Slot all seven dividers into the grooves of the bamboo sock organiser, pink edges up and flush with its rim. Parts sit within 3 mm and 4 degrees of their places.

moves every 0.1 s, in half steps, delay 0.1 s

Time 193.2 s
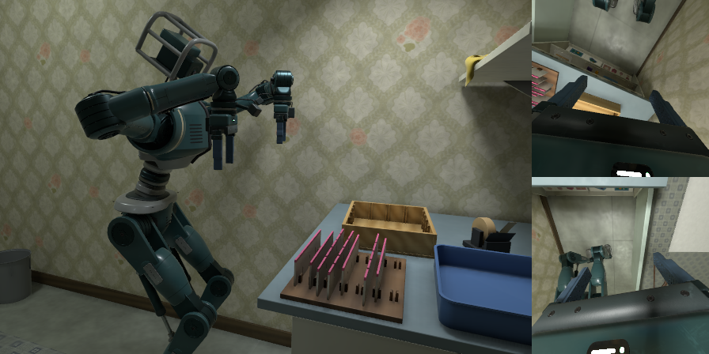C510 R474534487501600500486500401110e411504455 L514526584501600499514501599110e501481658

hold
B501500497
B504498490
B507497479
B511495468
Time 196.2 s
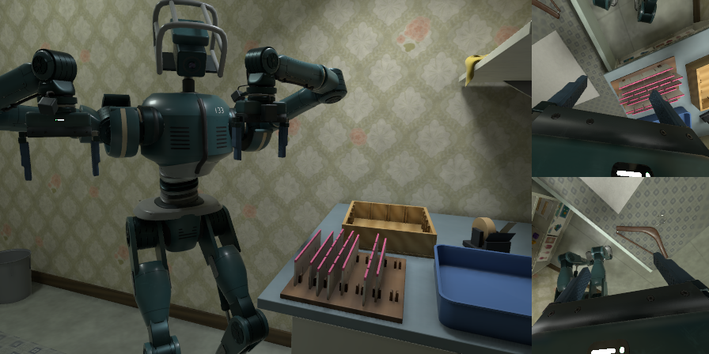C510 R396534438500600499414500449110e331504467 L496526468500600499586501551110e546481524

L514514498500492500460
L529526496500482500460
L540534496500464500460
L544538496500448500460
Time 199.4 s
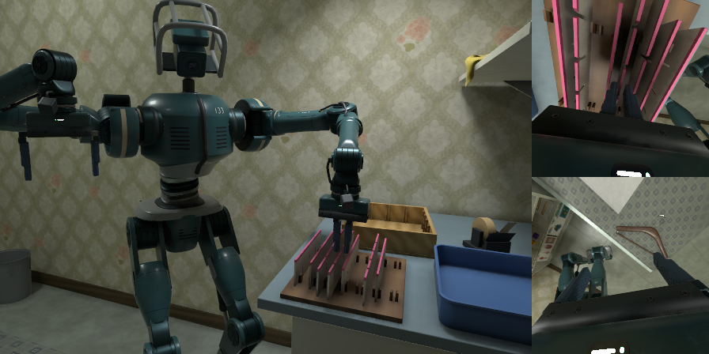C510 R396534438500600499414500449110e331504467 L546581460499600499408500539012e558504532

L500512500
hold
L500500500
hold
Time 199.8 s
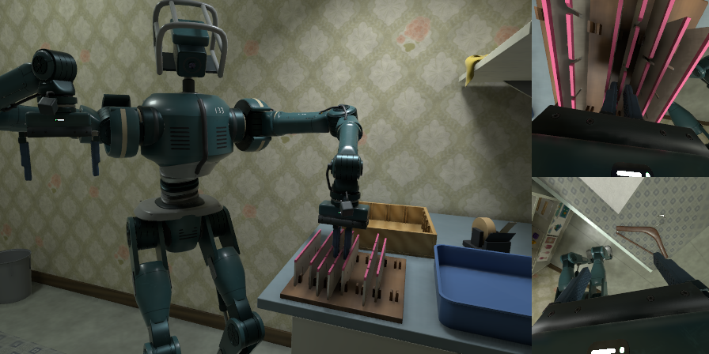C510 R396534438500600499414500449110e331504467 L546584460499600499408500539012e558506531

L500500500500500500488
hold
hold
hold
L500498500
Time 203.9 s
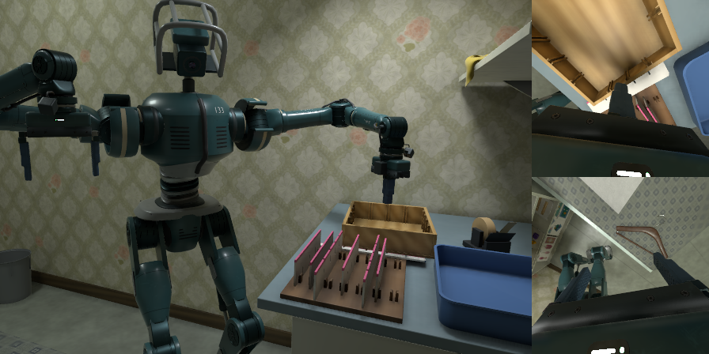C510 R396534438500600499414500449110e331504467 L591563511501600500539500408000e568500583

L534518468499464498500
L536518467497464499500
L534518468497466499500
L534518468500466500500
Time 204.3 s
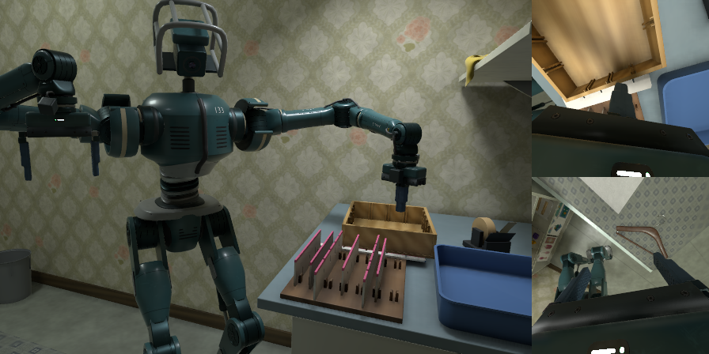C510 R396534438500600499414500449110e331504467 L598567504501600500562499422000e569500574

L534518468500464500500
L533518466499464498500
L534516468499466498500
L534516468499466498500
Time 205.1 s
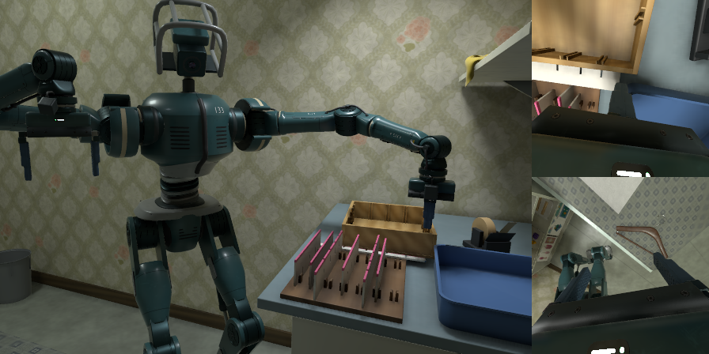C510 R396534438500600499414500449110e331504467 L612575490501600499592499461000e567505550

L512506488
L502502495500498500500
hold
hold
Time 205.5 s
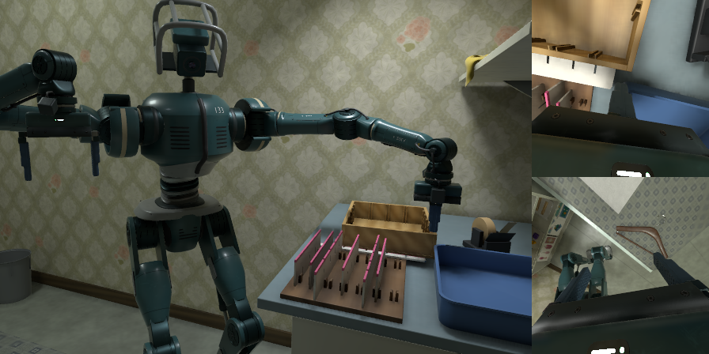C510 R396534438500600499414500449110e331504467 L614576488502600500594499465000e565508544

L502522499
L504544498501500502500
L503564497
L501570497
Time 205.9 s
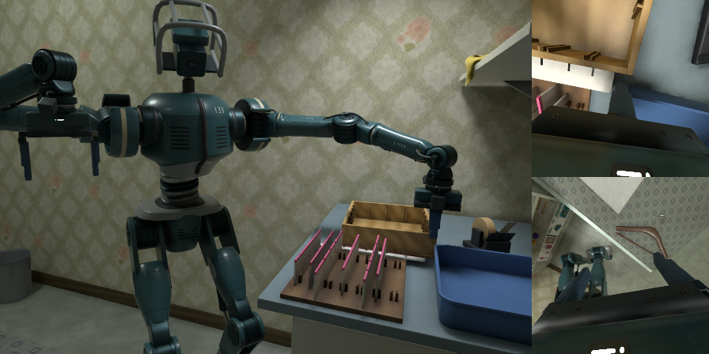C510 R396534438500600499414500449110e331504467 L614580488501600500594499465000e564511542

L500566500
L500554500
L500538500
L500522500
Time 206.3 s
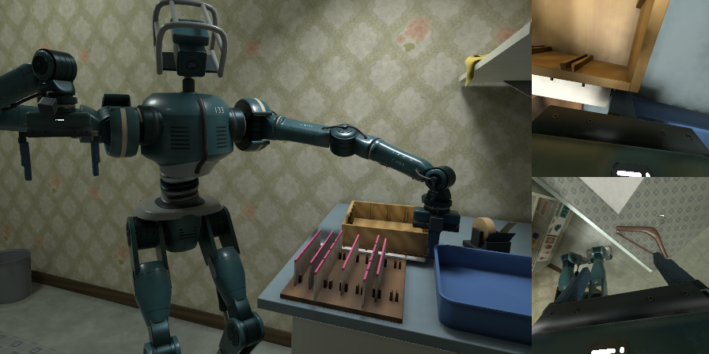C510 R396534438500600499414500449110e331504467 L614595488501600500594500465000e561520537

L496508502
L493502503
L485500506
L475500509
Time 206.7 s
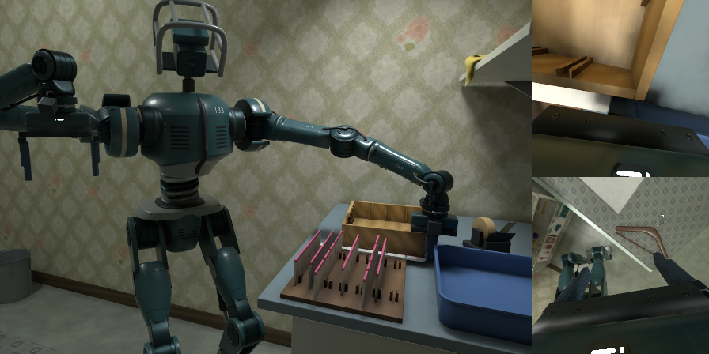C510 R396534438500600499414500449110e331504467 L613597488501600500594499465000e562521538

L464500513e521466548
L457498517e519462548
L452498519
L448500521
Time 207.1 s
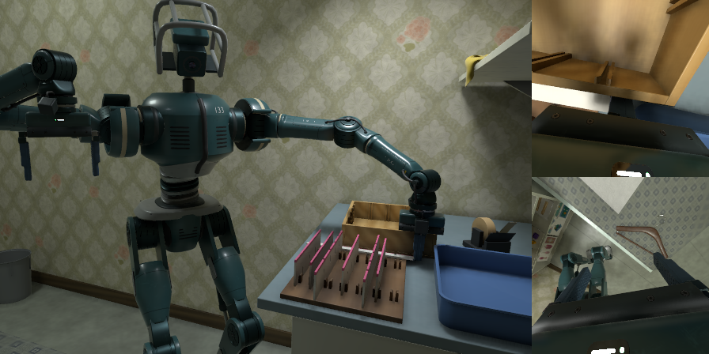C510 R396534438500600499414500449110e331504467 L605597491501600500594499465000e566514548

L445500520
L443500520
L445500520
L448500521e506500543
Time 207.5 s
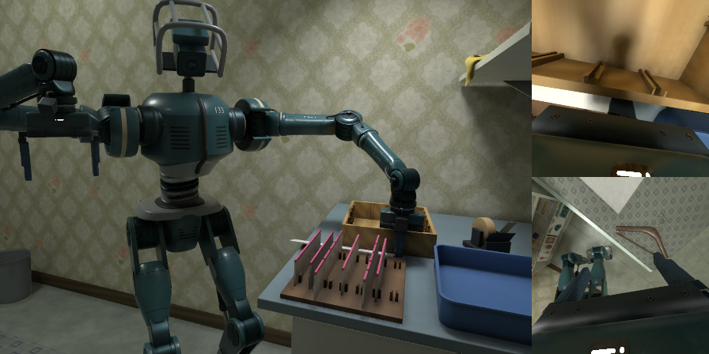C510 R396534438500600499414500449110e331504467 L593597496501600500594499465000e568509557

L453500518
L461502515
L469500509
L475500509
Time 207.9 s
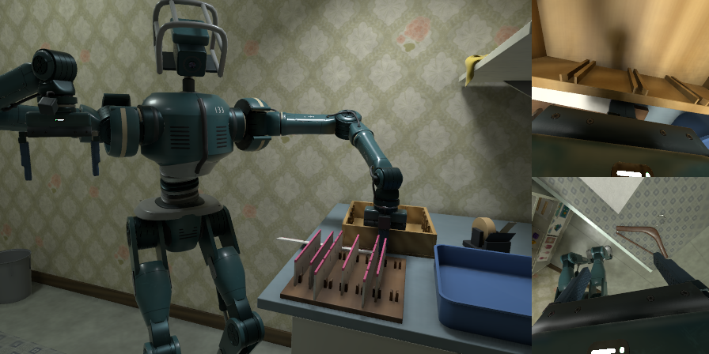C510 R396534438500600499414500449110e331504467 L584597499501600500594499465000e569509565

L487500506
hold
hold
L502482499
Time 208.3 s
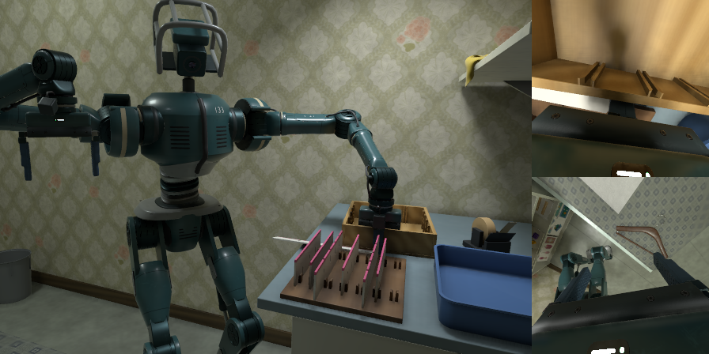C510 R396534438500600499414500449110e331504467 L581597500501600500594500465000e569509566

L505462498
L505442498499500503500
L500428500501500508500
L484414509506498519500
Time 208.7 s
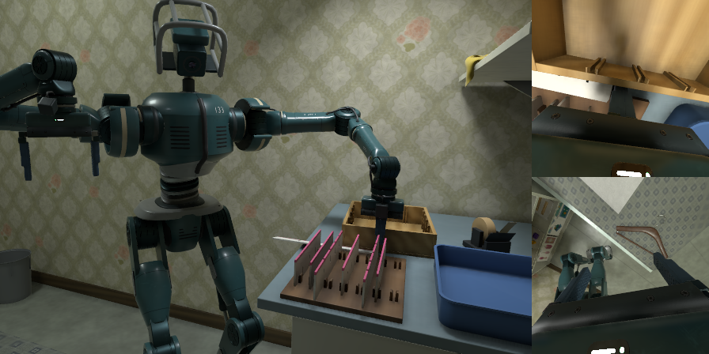C510 R396534438500600499414500449110e331504467 L582588500499600500594501465000e569506568

L465406520512494532500
L444416531515488544500
L432436539516484552500e498490516
L428454540515478555500
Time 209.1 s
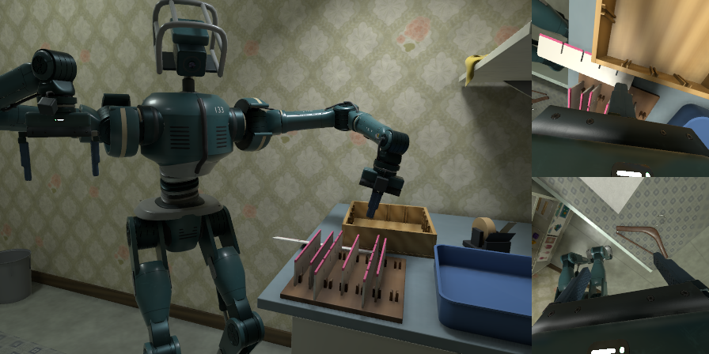C510 R396534438500600499414500449110e331504467 L575571504478597506593523470000e569503572

L431466537513474553500
L433476536510468552500
L437482532506466550500
L439484531502462549500
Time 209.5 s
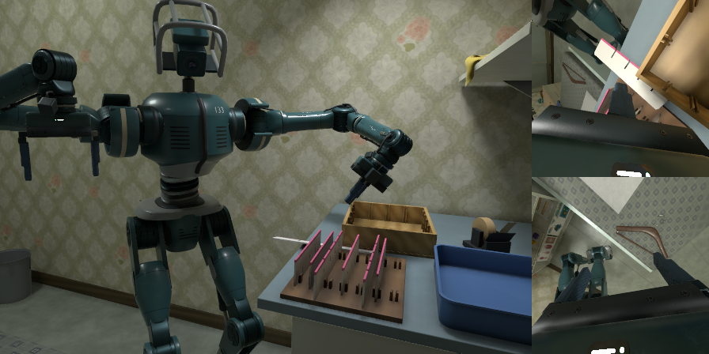C510 R396534438500600499414500449110e331504467 L558562513437578505578563493000e569504579

L441486530499460548500
L443488529496460545500
L446492526492458541500
L448494527488456538500
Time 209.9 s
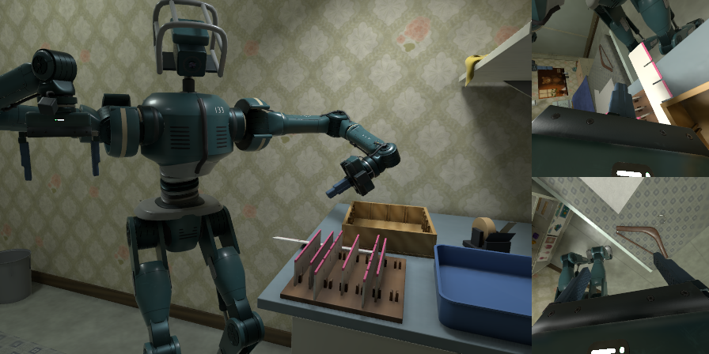C510 R396534438500600499414500449110e331504467 L546559519416552482551586510000e566510595

L449496529486454537500
L449500529485454535500
L450502531481454532500
L451508532479452527500e439488579
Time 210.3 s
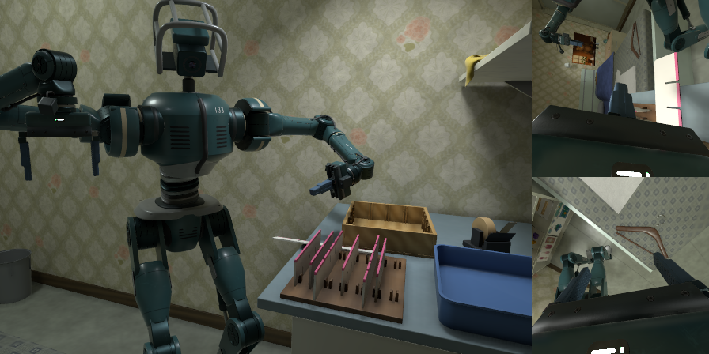C510 R396534438500600499414500449110e331504467 L536559525417528452525596514000e556514615

L451514537480450524500e439476566
L449526542478448520500e450476546
L450536541477450517500e475484522
L461550535480460513500e518502486
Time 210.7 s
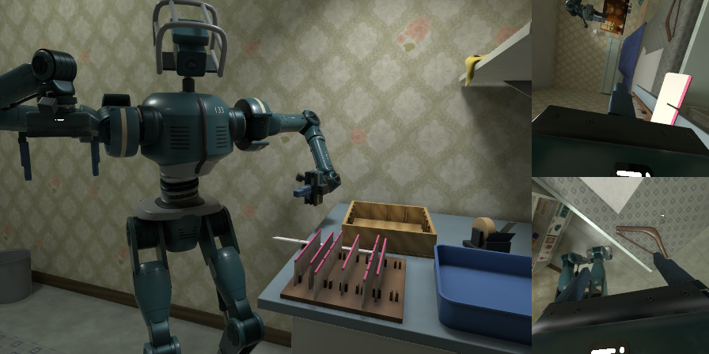C510 R396534438500600499414500449110e331504467 L525562533438504422502600503000e543510629

L472558525481474511500e570516430
L482566519484480507500e606534377
L491578510486486504500e595568353
L495586504488490503500e560596369
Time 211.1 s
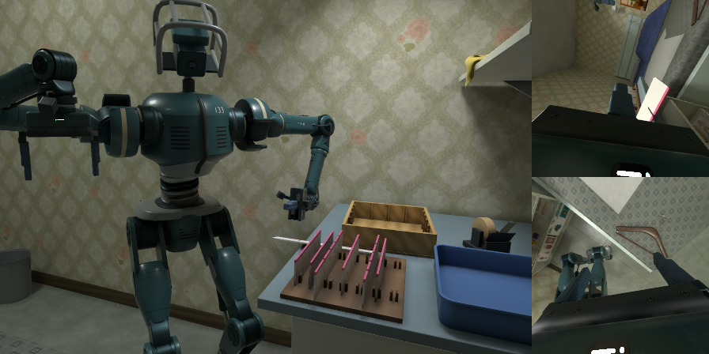C510 R396534438500600499414500449110e331504467 L518577540459486410494599487000e555513616

L497584499488494503500e524602404
L501576497491498504500e498592442
L503562497493500503500e488570468
L504550498495500502500e486550484
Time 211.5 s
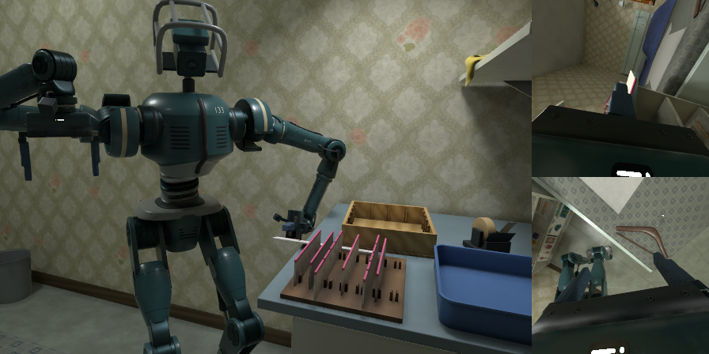C510 R396534438500600499414500449110e331504467 L518594540462477410491597479000e562534594

L504528498
L502510499
hold
hold
L500500500500500500526
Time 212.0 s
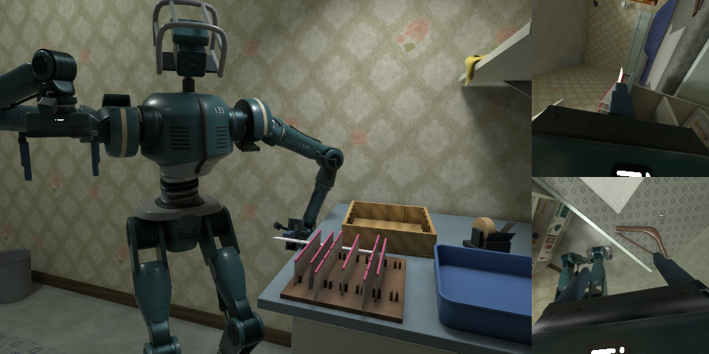C510 R396534438500600499414500449110e331504467 L518600539463475411491597477000e560541592

hold
hold
hold
hold
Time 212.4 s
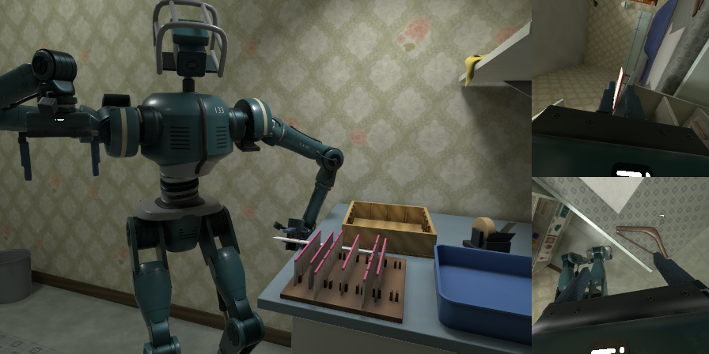C510 R396534438500600499414500449110e331504467 L518600539463475411491597477024e560541592

hold
L500500496
L502500484e498502505
L501498471498500501500e496504506
L496496465e496504506
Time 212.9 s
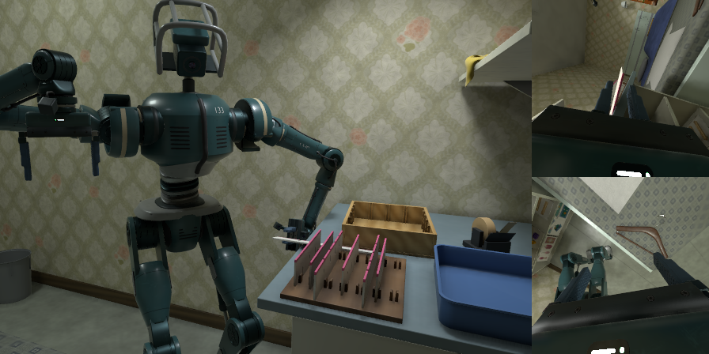C510 R396534438500600499414500449110e331504467 L518600538463475411491597477026e560541592

L491494460498500501500e497504503
L488492464
L488490468
L491492475
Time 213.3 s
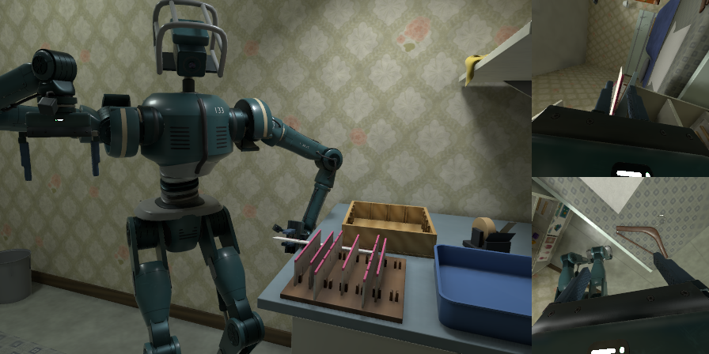C510 R396534438500600499414500449110e331504467 L517598530463474411490596476026e560542593

L493496484
L497498493
hold
hold
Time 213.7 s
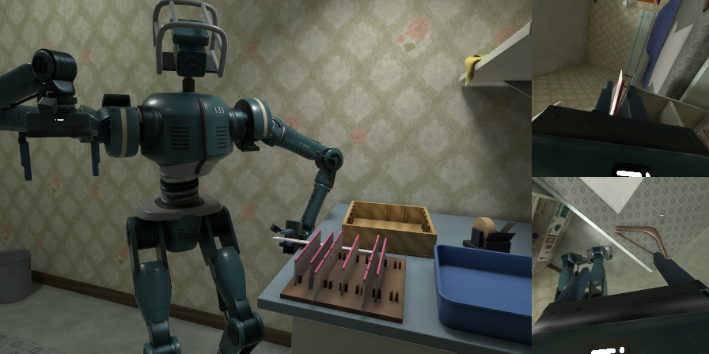C510 R396534438500600499414500449110e331504467 L515597526463474411490596476026e560542592

L500500500500500500474
hold
hold
hold
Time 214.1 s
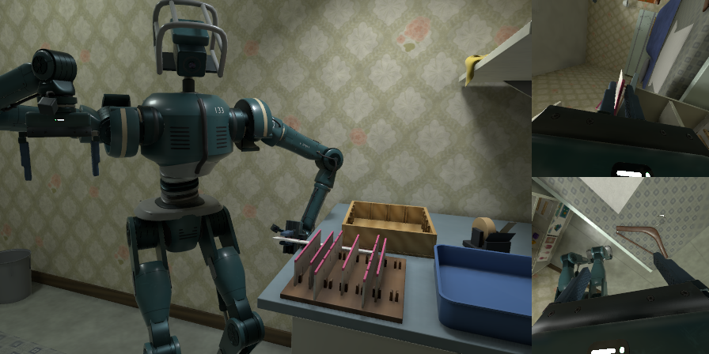C510 R396534438500600499414500449110e331504467 L515597526463474411490596476012e560542592

hold
hold
hold
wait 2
L497490499
